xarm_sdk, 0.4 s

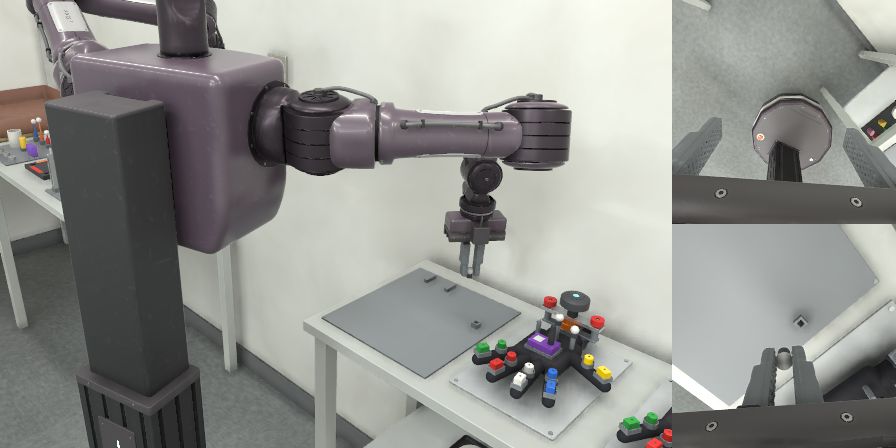R 452 -350 136, 0 1 -100, 58 -81 0, 14. L 424 287 314, 0 0 -100, 39 -92 0, 110. Base. Camera -679 -684 747, 79 45 -41, 50 -87 1
right.set_servo_cartesian([452.0, -350.3, 135.6, -179.8, -0.3, 35.6])
right.set_gripper_position(107)
left.set_servo_cartesian([423.6, 286.5, 314.1, 179.8, 0.3, 22.9])
left.set_gripper_position(850)
base.move(0.0, 0.0, 0.0)

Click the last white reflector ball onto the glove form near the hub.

right.set_servo_cartesian([439.9, -448.3, 132.2, -180.0, 0.1, 35.2])
right.set_gripper_position(0)
left.set_servo_cartesian([423.8, 286.1, 314.8, 179.8, 0.2, 22.9])
base.move(0.1, 0.0, 0.0)
